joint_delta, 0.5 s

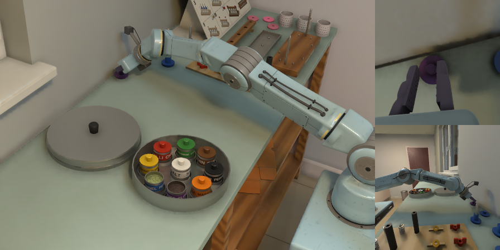R joints 7 71 -23 37 39 34 138, 901 -179 41, 75 -7 -66, -8 -100 1, 26. Torso joints 431. Camera 77 1107 920, 33 -73 -59, -89 -44 5

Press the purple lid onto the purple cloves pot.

R497509509509510478496474
